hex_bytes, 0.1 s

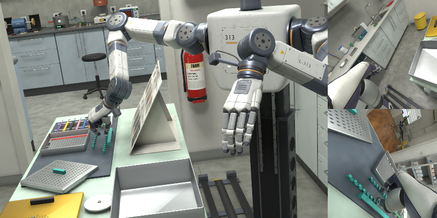R -308 568 1607, 0 90 43, -100 2 -5, 5, tips 15 33 124, 16 61 125, 6 44 74, -10 40 66, -22 39 60. L 130 383 940, 0 100 0, 51 0 86, 96, tips 15 12 123, 21 -106 124, 4 -106 125, -13 -107 122, -28 -104 102. Base. Camera 631, -3 30 95, 99 11 0

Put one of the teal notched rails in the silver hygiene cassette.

8207FC80D7ED7CF804F3C800800800800800800800800800800800800800800800800800800800800800000800800800800800800800800800800800800800800800800800800
